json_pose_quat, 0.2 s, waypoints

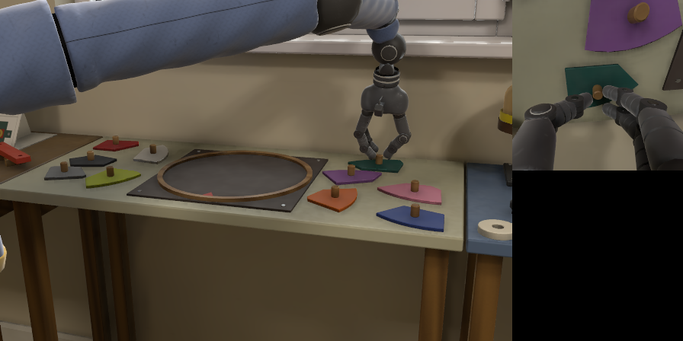R 1062 -316 38, 18 14 -97, -29 95 8, 15, tips 0 -19 177, 15 17 179, -15 19 178. Base. Camera -231 -1037 455, 72 63 -31, 65 -76 -2
{"arm": {"position": [1.062, -0.316, 0.038], "rotation": [0.102, -0.141, 0.983, 0.055], "gripper": 0.015, "thumb": [0.000, -0.019, 0.177], "index": [0.015, 0.017, 0.179], "middle": [-0.015, 0.019, 0.178]}, "base": [0.000, 0.000, 0.000]}

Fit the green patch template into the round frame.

{"arm": {"position": [1.062, -0.316, 0.031], "rotation": [0.100, -0.144, 0.983, 0.056], "gripper": 0.006, "thumb": [0.000, -0.014, 0.177], "index": [0.015, 0.011, 0.179], "middle": [-0.015, 0.014, 0.178]}, "base": [0.000, 0.001, -0.001]}
